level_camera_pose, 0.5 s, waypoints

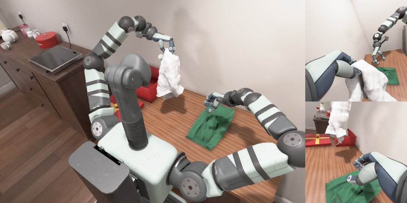R 184 674 661, -55 83 -1, -5 -2 100, 35, tips 13 16 104, 17 63 105, 4 63 106, -10 64 102. L 27 468 818, 21 88 -43, -97 24 0, 0, tips 12 -30 105, 18 -44 106, 2 -42 106, -11 -40 103. Base. Camera 863, -8 67 73, 99 11 0
R546669415445583499495498600035t500500500i500500500m500500500r500500500 L507617455521588457403524500000t500500500i500500500m500500500r500500500 B500500500

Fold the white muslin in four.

R546666419430570513515497599035 L507617454521588457403524500000t505466482i497521489m502511493r500501499
